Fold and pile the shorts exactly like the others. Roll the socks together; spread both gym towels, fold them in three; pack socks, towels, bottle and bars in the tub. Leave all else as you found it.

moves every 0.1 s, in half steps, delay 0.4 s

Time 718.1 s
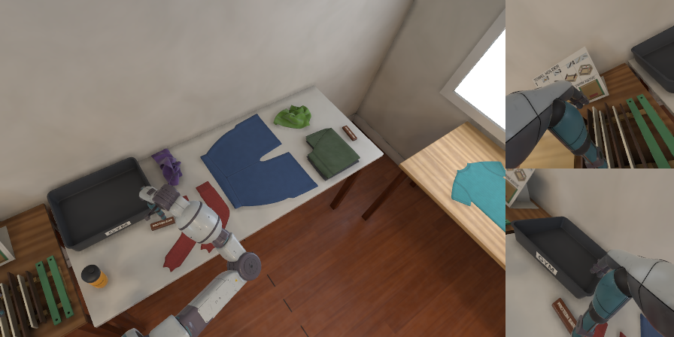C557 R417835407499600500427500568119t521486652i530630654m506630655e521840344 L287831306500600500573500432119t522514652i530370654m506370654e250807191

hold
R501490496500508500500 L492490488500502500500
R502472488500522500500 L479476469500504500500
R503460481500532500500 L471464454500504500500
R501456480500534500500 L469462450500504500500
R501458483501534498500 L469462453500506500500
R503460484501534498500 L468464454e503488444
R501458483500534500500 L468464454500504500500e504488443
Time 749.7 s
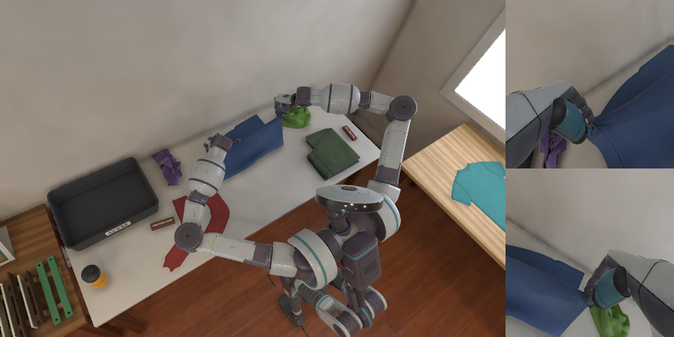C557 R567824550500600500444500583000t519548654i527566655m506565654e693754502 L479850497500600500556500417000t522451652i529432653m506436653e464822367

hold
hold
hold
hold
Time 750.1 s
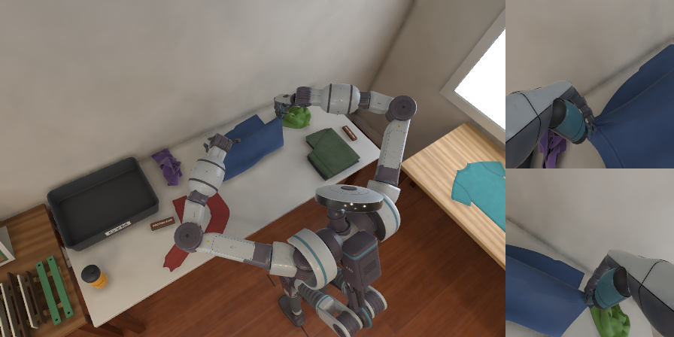C557 R567825551500600500444500583000t519548654i527566655m506565654e693754501 L478851498500600500556500417000t522451652i529432653m506436653e464822367

R497502503 L499502502
R489510517497500497500 L496508507495500496500
R479522534491500495500 L491516513490500494500
R471530543490500494500e455532528 L487524518488500492500
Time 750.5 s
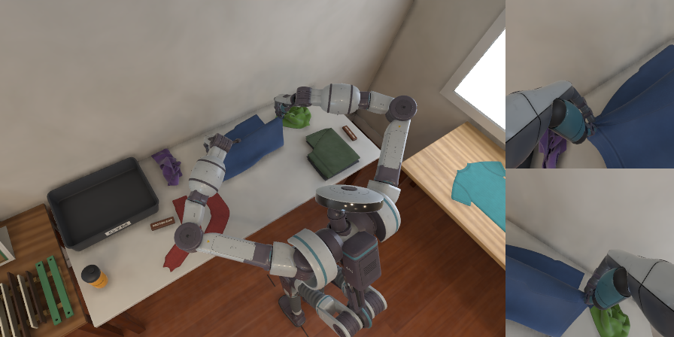C557 R567825551500600500444500583000t519548654i527566655m506565654e693754502 L478851498500600500556500417000t522451652i529432653m506436653e464822367

R469532545490500494500e456546533 L487524518488500492500
R474530543492500494500e454542529 L490522518488500492500
R475526542492500494500e455544528 L491518516490500494500
R473526540491500495500e451544527 L490520515488500492500
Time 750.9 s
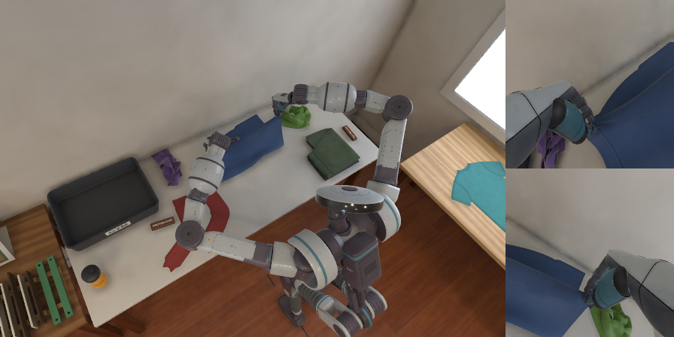C557 R564827555503600496444505583000t519548654i527566655m506565654e689755503 L477853499503600495556494417000t522451652i529432653m506436653e464822370

R472530542491500495500e449540522 L489522517488500492500
R471530543492500494500e447534515 L489524517488500492500
R471532541494500495500e449542517 L489522517490500494500
R477538536500500500500e469548518 L491522513491500495500
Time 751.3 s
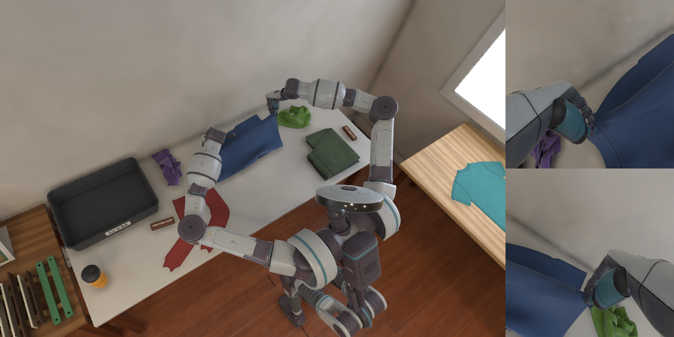C557 R558833564508599489445513582000t519548654i527566655m506564654e679765510 L475857503509599487555484418000t522451652i529432653m506436653e466823376

R482548530509500505500e490540515 L494522510494500498500
R485554527513500509500 L495522509497500497500
R484554525513500509500 L494522510497500497500
R482554527513500509500 L492524509494500498500
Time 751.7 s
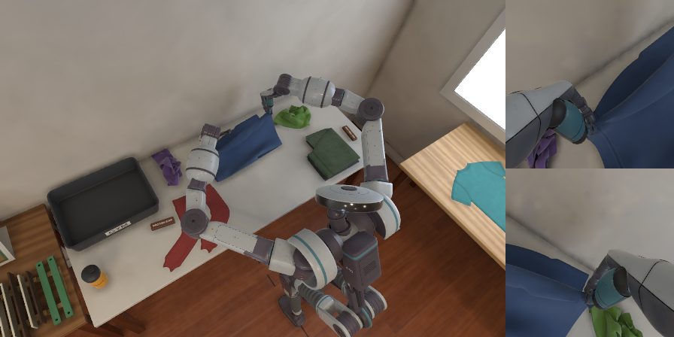C557 R552840573511598483445520581000t519548654i527566655m506564654e667774514 L473862506515597478554474420000t522451652i529432653m506436653e468823383

R481556526513500509500 L494526510494500498500
R484558525513500509500e499536510 L494524510495500496500
R485552524512500508500e501554514 L494522510497500497500
R491532516508500506500 L495512506
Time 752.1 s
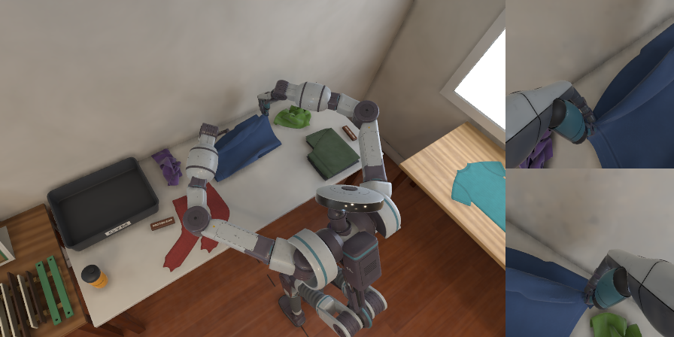C557 R548851579506599491445511582000t519548654i527566655m506564654e665781517 L472867508517595475553470421000t522451652i529432653m506436653e470825387

hold
R501498498 L501498498500500500500
hold
R500500500 L500500500
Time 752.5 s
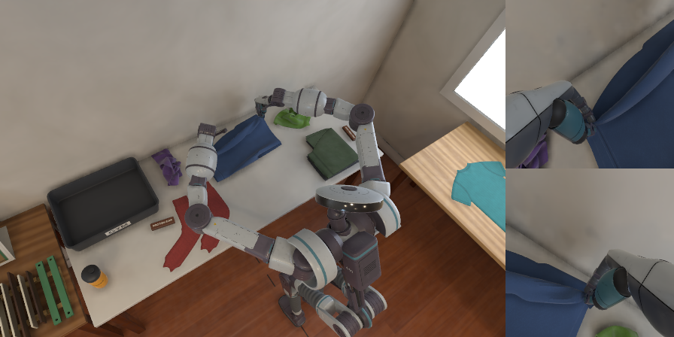C557 R544863585501600499444502583000t519548654i527566655m506564654e664789519 L470872510519594472552466422000t522451652i529432653m506436653e472827391

hold
hold
hold
hold
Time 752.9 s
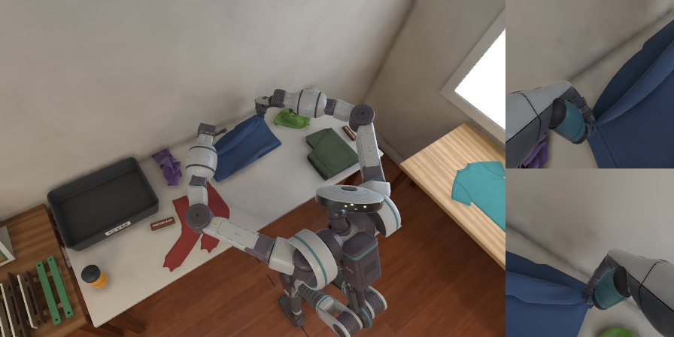C557 R544863585500600500444500583000t519548654i527566655m506564654e664791519 L471872510519594472552466422000t522451652i529432653m506436653e472827391

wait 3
R495516506506500502500 L497508503493500496500
R491532513512500508500 L495516506488500492500
R489544517513500509500 L494522510487500491500
R489542519513500509500 L494522510487500491500
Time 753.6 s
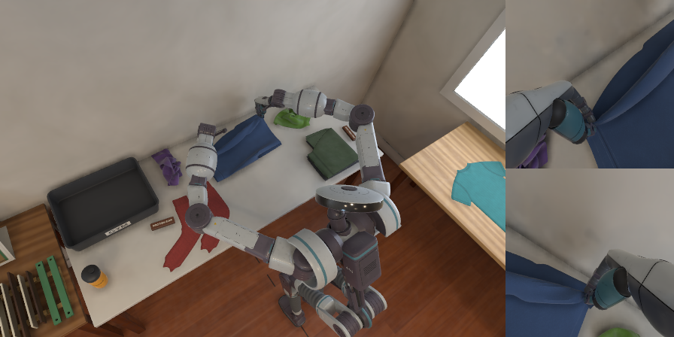C557 R544863585500600500444500583000t519548654i527566655m506564654e664791519 L470872510519594472552466422000t522451652i529432653m506436653e472827391

R489538517513500509500 L495518509488500492500
R490536515513500509500 L495516506488500492500
R495522509 L496510505
R499510504 L500504503
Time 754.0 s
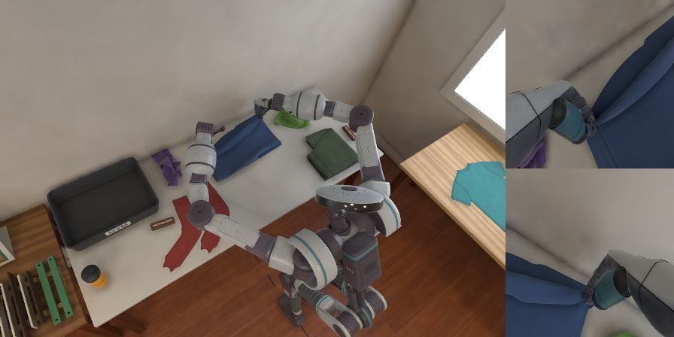C557 R543869588496600506444493583000t519548654i527566655m506564654e664793520 L470875511523591466551459425000t522451652i529432653m506437653e474827396

hold
hold
hold
hold
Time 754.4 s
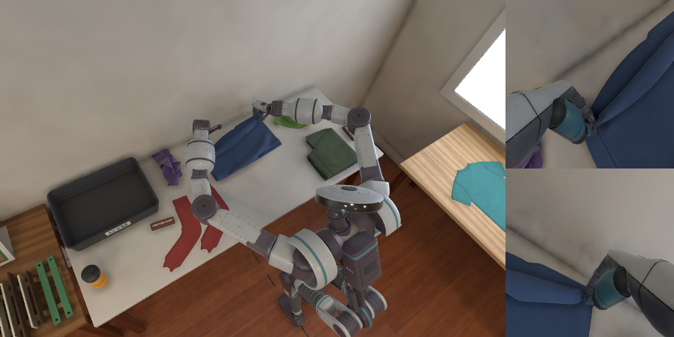C557 R540876591491599514445483582000t519548654i527566655m506565654e663797520 L469878513528587459548450428000t522451652i529432653m506437653e478828403

L498502499
L500502497
hold
hold
hold
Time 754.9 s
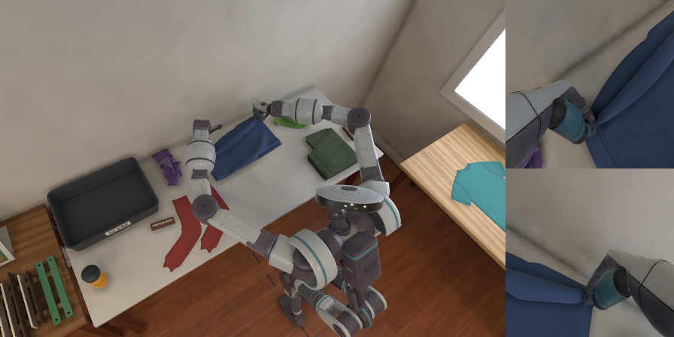C557 R540876591491599514445483582000t519548654i527566655m506565654e663797520 L469878513528587459548450428000t522451652i529432653m506437653e478828403

R499502502503500503500t505527490i502483493m500495497 L497500503t502481493i500511496m501503499
R499502502506500505500t503512495i502496498m500503499 L498498506503500503500t501496498i501500499m500493501
R500504503508500506500t502495499i503509500m500511500 L496496507505500504500t500512501i501487501m500483502e497492495
R499502502509500505500t501489500i501514501m500513501 L495496506505500504500t499519501i501483501m500486500
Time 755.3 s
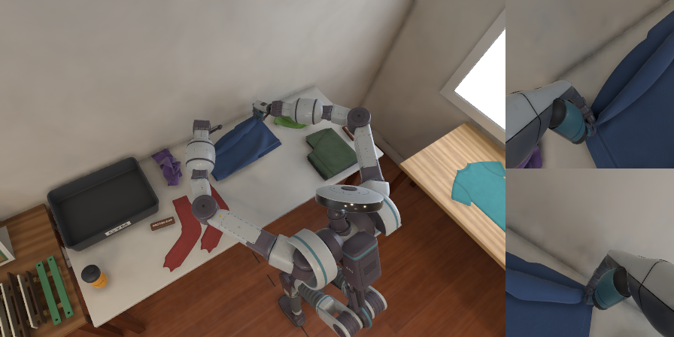C557 R540876591491599514445483582000t519548654i527566655m506565654e663797520 L469878512528587459548451428000t522451652i529432653m506437653e478828402

R496502502509500505500t501487500i501514499m500512501 L495496506506500502500t499520501i500484501m500485500
R496502502508500506500i500507499m500505500 L496498507506500502500t500510500i500493500m500491500
R499504502508500506500t500497500m500501500 L496498507505500504500m500494501
R499504502509500505500i500499500 L496496507505500504500i500501500
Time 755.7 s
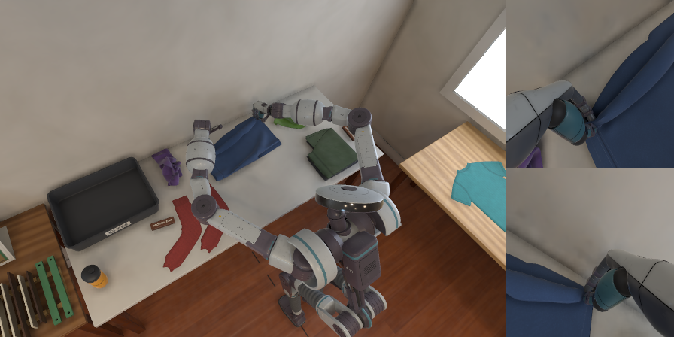C557 R540876592487597518446478581004t521547653i529570655m506572654e665798521 L468877513526588461549453427011t522456652i530424654m506425654e477827402

R500504503507500504500t500501500 L496494507507500504500
R500500503506500505500 L494496508510500506500t500499500
R497496503506500505500 L492496509510500506500
R497496503507500504500 L492496509510500506500
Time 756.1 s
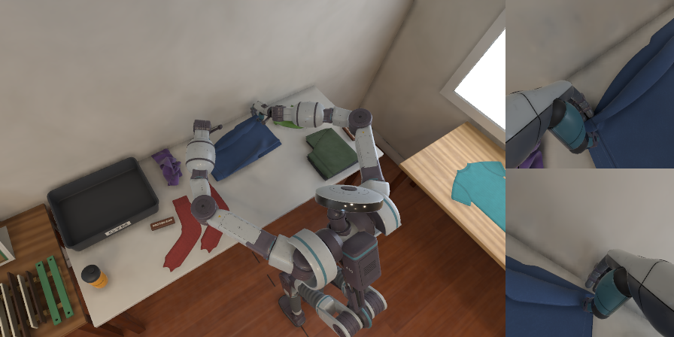C557 R539876592483596524447471579024t521536653i530580654m506580654e667800521 L467877515524590464550457425036t522470653i530414654m506414654e477827402

R499498502507500504500 L492496512510500506500
R499500502506500505500 L494498510510500506500
R497498503508500506500 L494496510510500506500
R500494503507500504500 L492494509509500508500
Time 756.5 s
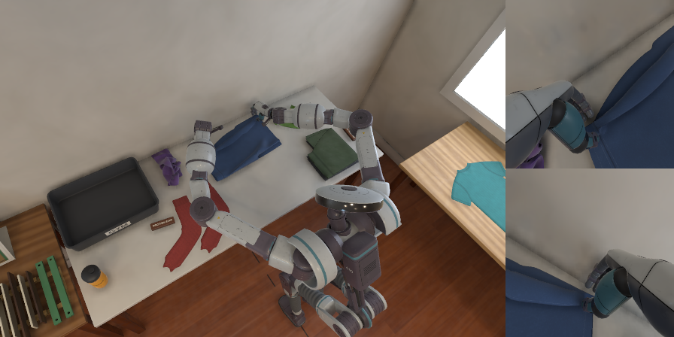C557 R539876593480594529448465578022t521536653i530579654m506579655e668802521 L466876517520593470552464423035t522470653i530415654m506414654e476827400

R507480501 L492480503512500508500
R514464499502500501500 L494464495512500508500
R520454498 L492452491513500509500e483480467
R521452497 L495452490513500509500
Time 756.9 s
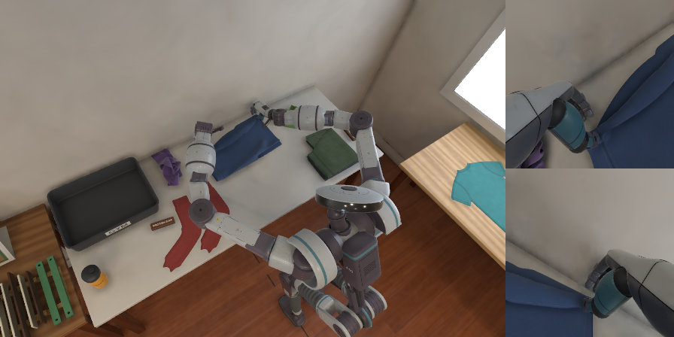C557 R538875594477591534449459576022t521537653i530579654m506579655e670805522 L464875520516596477554472420035t522470653i530415654m506414654e475828397

R521454500 L492454491513500509500
R518460500e525482495 L492460494512500508500
R510476501 L495474496507500504500
hold
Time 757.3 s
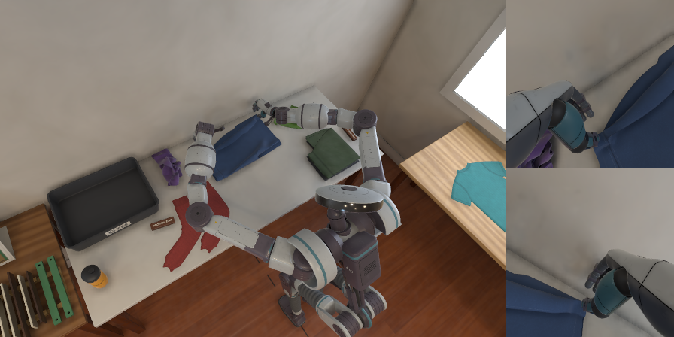C557 R541868594477591535450458575022t521537653i530579654m506579655e673802521 L462867519509599486555483418035t522470653i530415654m506414654e472826392

hold
hold
hold
R501498498
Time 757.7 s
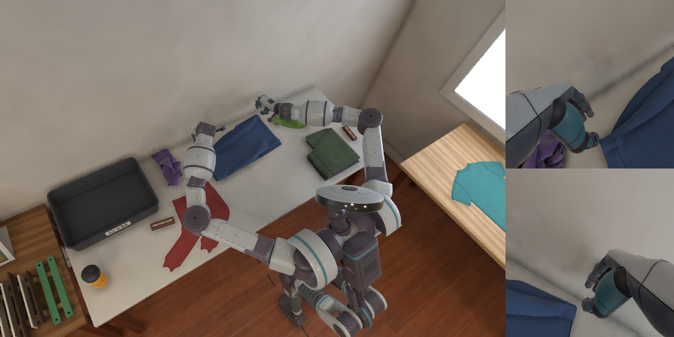C557 R545861594477591535450458575022t521537653i530579654m506579655e678798520 L461860518505600493556492417035t522470653i530415654m506414654e470823387

L500498500
R500500500 L500498500
hold
hold
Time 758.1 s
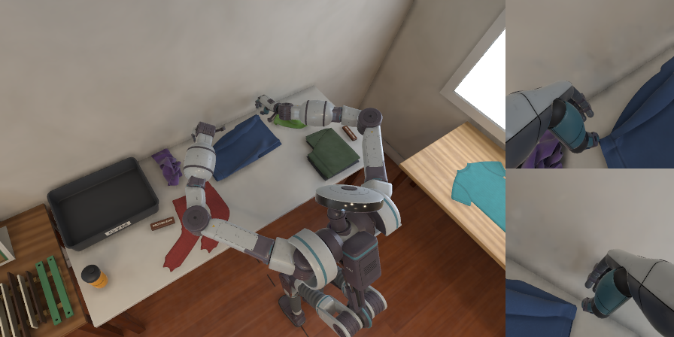C557 R544861594477591535450458575022t521537653i530579654m506579655e678798520 L461861518505600493556491417035t522470653i530415654m506414654e470823387

hold
R522486487500496497500t500498500i500502500m500502500 L510494495503512503500t500503500i500497500m500498500
R545474472498492496500t500495500i500506500m500505500 L519490493506526505500t500506500i500494500m500494500
R555464466497490495500t500491500i500509500m500509500 L525486492508532506500t500509500i500491500m500491500
R554464465497490495500t500489500i500511500m500510500 L528486492508532506500t500511500i500489500m500489500
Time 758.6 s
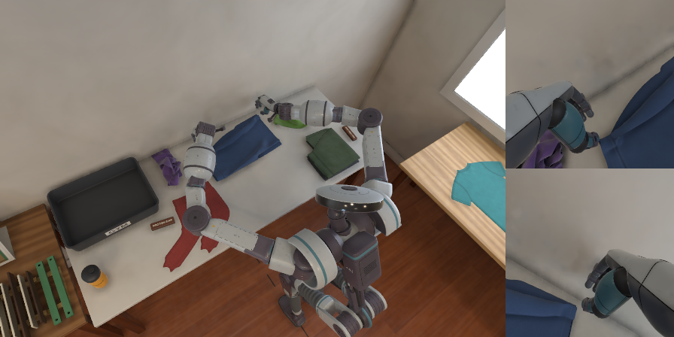C557 R544861594477591535450458575022t521537653i530579654m506579655e678798520 L461860518505600493556491417035t522470653i530415654m506414654e470823387

R553466466497492495500t500489500i500511500m500511500 L525490492509532505500t500511500i500489500m500489500
R553470466495492493500t500489500i500511500m500511500 L521490494507532504500t500512500i500489500m500489500
R553470466495490493500t500489500i500511500m500511500e559480480 L521488494507530504500t500511500i500489500m500490500e493500478
R554466467495490493500t500489500i500511500m500511500e557486480 L523488491506530505500t500511500i500489500m500489500
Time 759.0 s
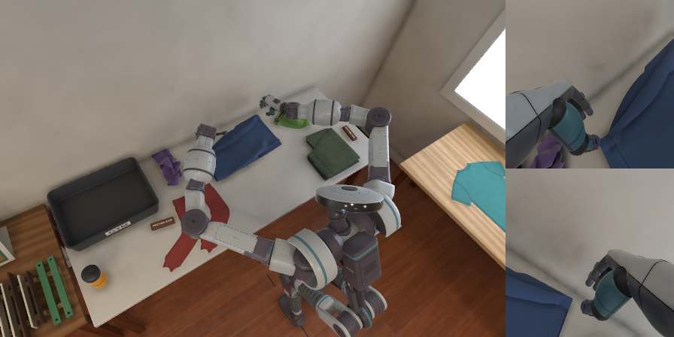C557 R552857589477592533445460573032t521532653i530584654m506584655e687794519 L464858518501600496543496410046t522475653i530409654m506408654e469824383

R554468467495492493500t500489500i500511500m500511500e556482477 L523490491508532506500t500508500
R553466466495492493500t500489500i500510500m500511500e555482476 L525488492509532505500
R553468466497490492500t500492500i500507500 L521490491507530504500
R554468467497490492500 L522492493506530502500
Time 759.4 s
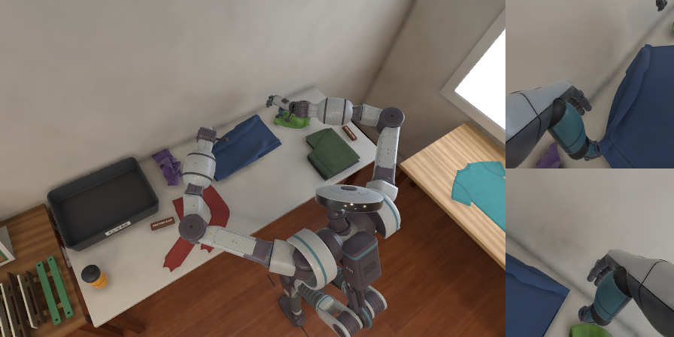C557 R565849581479593530438464570064t521516653i530601654m506600655e700789515 L469856516495600503518504402078t521491653i530392654m506393654e467825378

R559474468495492493500 L527500499505532504500
R564482471494492495500 L529508506500532506500
R566484472494490495500 L531512510499530504500
R567484473495490493500 L532512509499530504500
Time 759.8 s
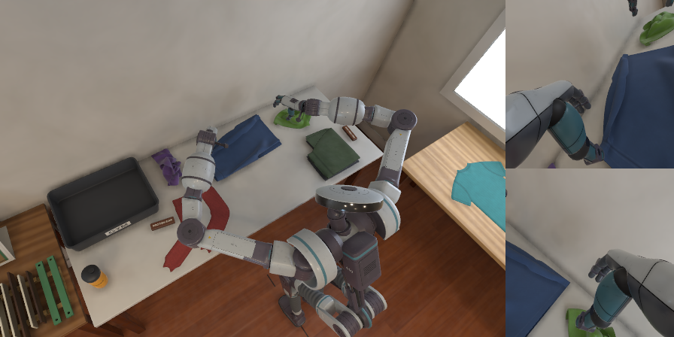C557 R576842573482595527432468566088t521504653i530612654m506613655e712786510 L474853515492599510495510401090t521497653i530387654m506387654e466826374

R567484471495490493500 L530512508499530504500e506502518
R567482471495490493500 L529512506498530506500
R567482471494490495500 L529510506498532506500
R567484471494490495500e553532469 L530514508499532504500
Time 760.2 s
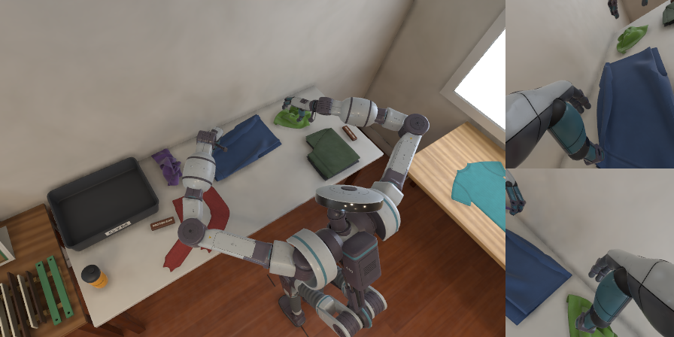C557 R590838567484596523427473562090t521503653i530613654m506613655e725786503 L481855516491599513471510405090t521497653i530387654m506387654e466829375

R567484473494490492500e550532469 L529512509499530504500
R566484472494490492500e547534469 L529512509500530506500
R566484472495490493500e547532467 L530512508499530507500
R563486472495490493500e539528470 L529512506498528506500
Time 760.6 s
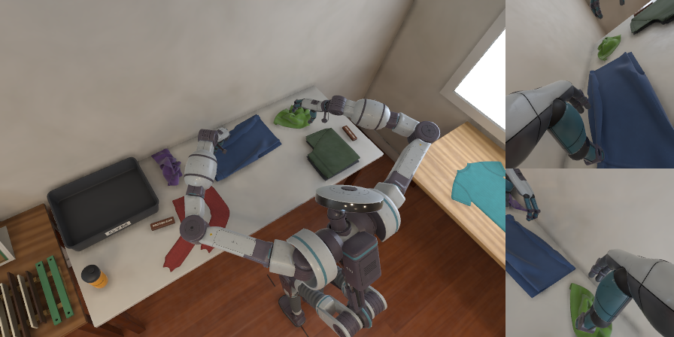C557 R604835560486597520421477557090t521503653i530613654m506613655e738790496 L487857517489598515450507414090t521497653i530387654m506387654e468830379

R541490483 L519506506499518502500
hold
hold
L498502499
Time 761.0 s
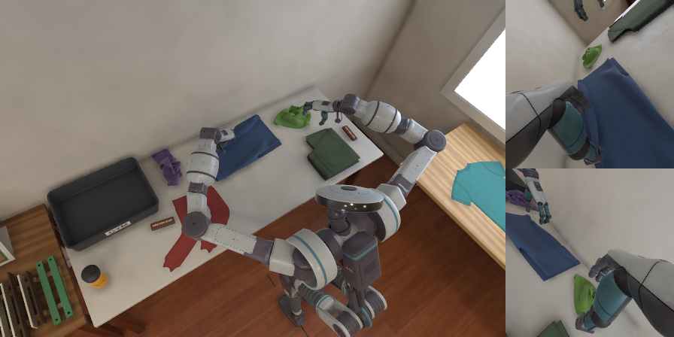C557 R618832554489598516416482552090t521503653i530613654m506613655e749797489 L493860519488598517432505427090t521497653i530387654m506387654e469832384

hold
hold
R501498498
R501498498
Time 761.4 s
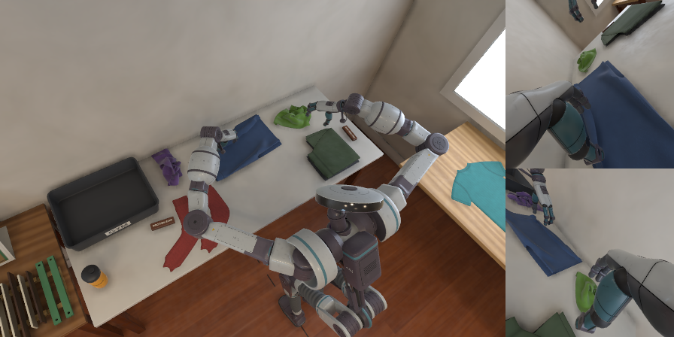C557 R622831553490598515415484550090t521503653i530613654m506613655e752800487 L495860520489598518428504431090t521497653i530387654m506387654e471832386

L500502500
hold
hold
hold
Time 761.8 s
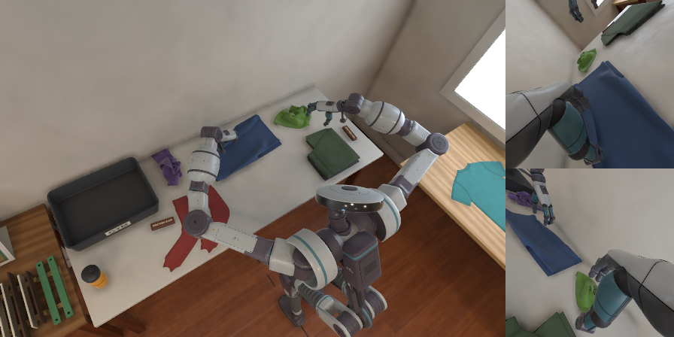C557 R622831552491598515415484550090t521503653i530613654m506613655e752800487 L495860520489598518428504431090t521497653i530387654m506387654e470832386

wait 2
R503500500
R506500502
R507500504500502500500
R510498503
R512498505500502500500
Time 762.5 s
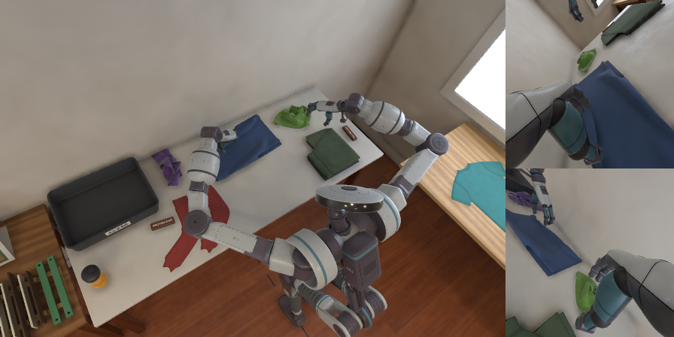C557 R622830552491598515415484550090t521503653i530613654m506613655e752800487 L495861520489598517428504431090t521497653i530387654m506387654e470832386

R513498506
R516500506500502500500e506500492
R516500506e508498491
R518498507500504500500e506500492
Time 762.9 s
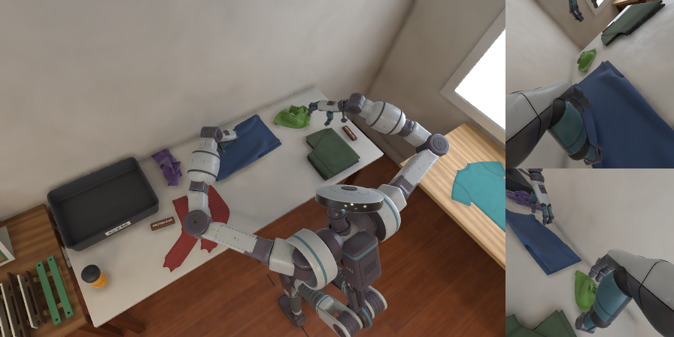C557 R624830553491598515416484551090t521503653i530613654m506613655e753800486 L495861520489598518428504431090t521497653i530387654m506387654e470832386

R520500507e511508491
R522500508501504498500e512506489
R523502510e512506489
R523500510500504500500e512510489
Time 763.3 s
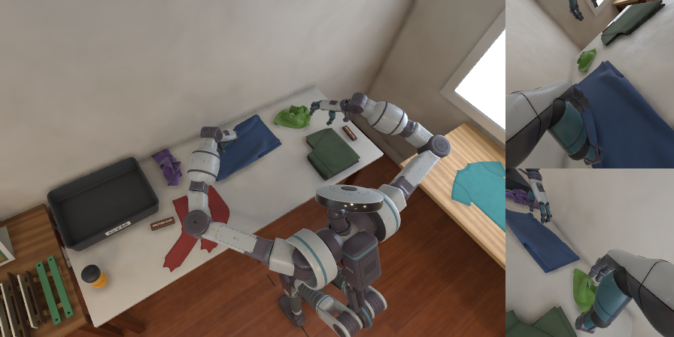C557 R627830554491598515416484552090t521503653i530613654m506613655e755801485 L495861520489598518428504431090t521497653i530387654m506387654e470832386

R525502508e513512488
R525502508500504500500e515510486
R525502508e513512488
R525502508500502500500e513514488
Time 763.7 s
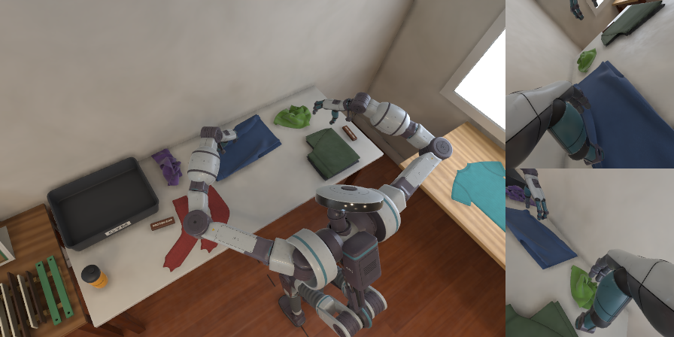C557 R632830556491598516418484554090t521503653i530613654m506613655e757802483 L495860520489598518428504431090t521497653i530387654m506387654e470832386

R525504508499504502500e510512488 L500500500
R525506508e512518489
R523506507500502500500e509518489
R523510507500502500500e506518492
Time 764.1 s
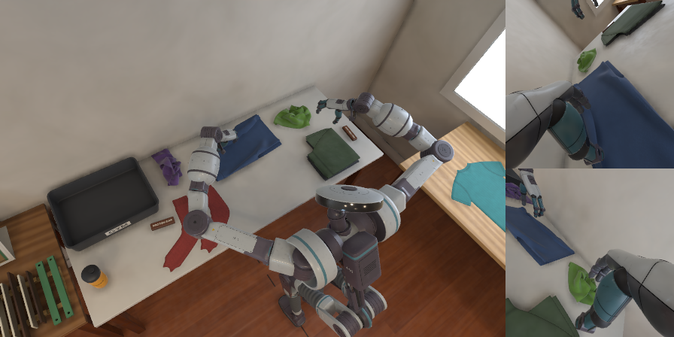C557 R637831558491598516419484556090t521503653i530613654m506613655e760805480 L495860520489598518428504431090t521497653i530387654m506387654e470832386

R520508507499502502500e508520491
R519510506499502502500
R516510506499502502500
R513512506499502502500
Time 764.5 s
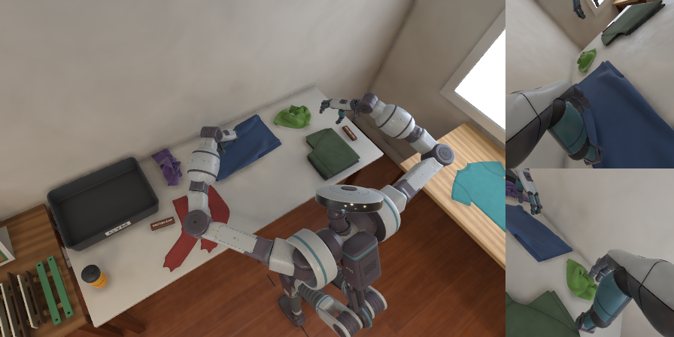C557 R642832560491598516420483558090t521503653i530613654m506613655e762808478 L495860520489598518428504431090t521497653i530387654m506387654e470832386

R510512506499500502500
R509512505497500503500e501528498 Le500500500
R506512502497500503500e496534502
R502512504497498503500e497538503
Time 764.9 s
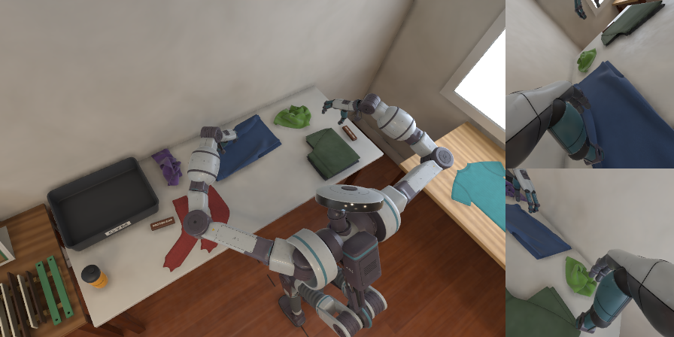C557 R646834561489598515421482559090t521503653i530613654m506613655e763813476 L495860520489598518428504431090t521497653i530387654m506387654e470832386

R497516503497498503500e496538505
R495516503497496503500e495534506
R490514502499496502500e495528506
R487512502499496502500e488528511
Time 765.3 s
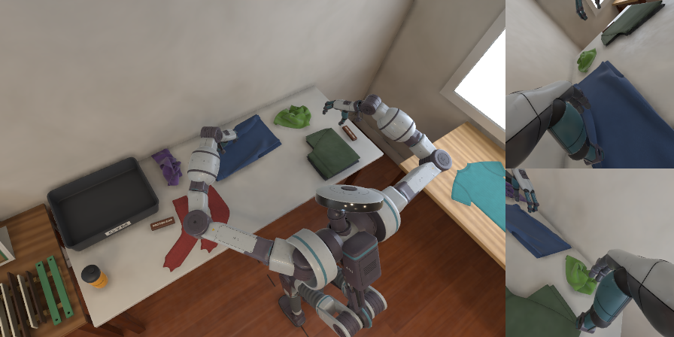C557 R647836562488598514422482559090t521503653i530613654m506613655e764818476 L495860520489598517428504431090t521497653i530387654m506387654e470832386

R484510500499496502500e488524511
R482512500500494503500e488524511
R477512499500494503500
R474508499499494502500e483522517
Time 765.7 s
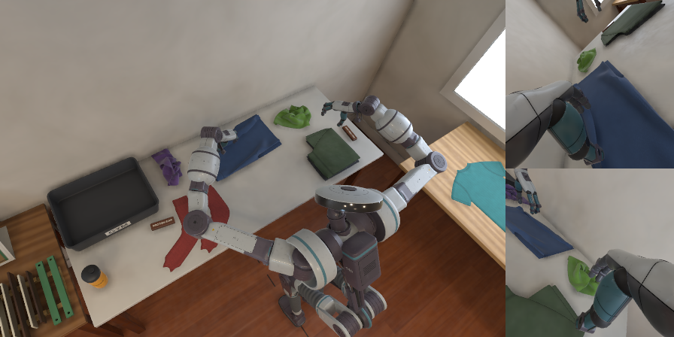C557 R646840562485598512420481558090t521503653i530613654m506613655e762825477 L495861520489598517428504431090t521497653i530387654m506387654e470833386

R472506499499494502500e482518518
R470504498499492502500e477520520
R467504498499492502500e476518522
R466504497502492501500e476512522
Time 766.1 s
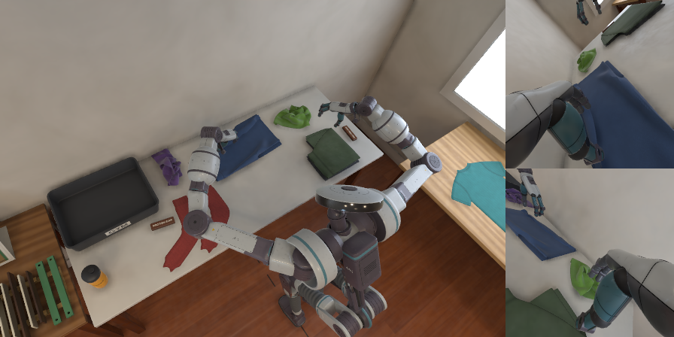C557 R641842562483598511418480554090t521503653i530613654m506613655e760830480 L495861520489598517428504431090t521497653i530387654m506387654e470832386

R464504496502492501500e477512520
R464498496502492501500e477508520
R463498494501490498500e475504523
R461498493501490498500e475502523
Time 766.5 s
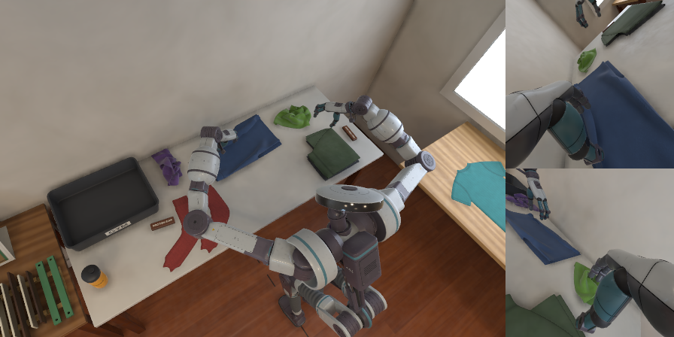C557 R635843562482598509416480550090t521503653i530613654m506613655e755834484 L495860520489598517428504431090t521497653i530387654m506387654e470832386

R461494496503492500500e476502522
R463494494503492500500e476500522
R463494494503490500500e477498520
R463492494503490500500e473496522
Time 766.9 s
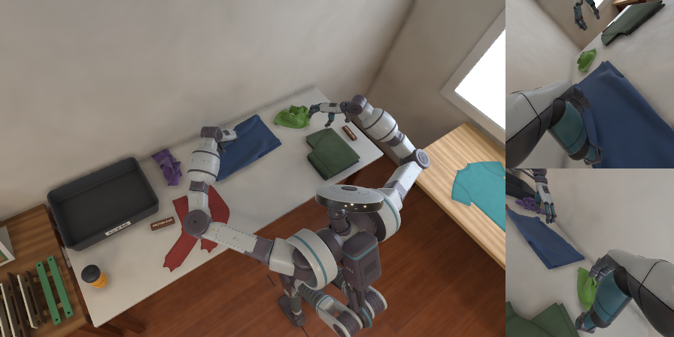C557 R627842560482598509412480544090t521503653i530613654m506613655e750836489 L495860520489598517428504431090t521497653i530387654m506387654e470832386

R464492493503492497500e473496522
R465490491503492497500e479494519
R465490491504492498500e480492517
R468490494504492498500e476490519
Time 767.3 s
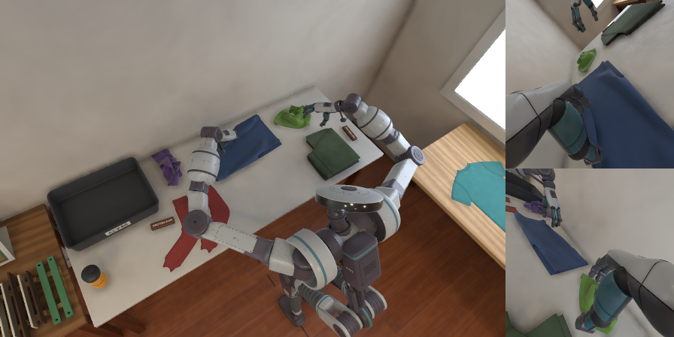C557 R619841559482598510409480537090t521503653i530613654m506613655e744836494 L495860520489598517428504431090t521497653i530387654m506387654e470832386

R471490494504492498500e481488516
R472490492504494498500e483488514
R472490492503494497500e483488514
R474490494503494497500e479488516
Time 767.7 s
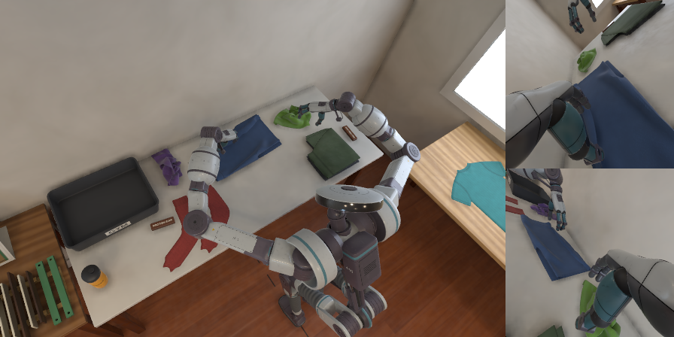C557 R611839558484598511407481531090t521503653i530613654m506613655e739835498 L495861520489598517428504431090t521497653i530387654m506387654e470832386

R477490493505494497500e480488514
R478490495504494498500e485488511
R481490494503494497500e485488511
R483490496503496497500e485488511
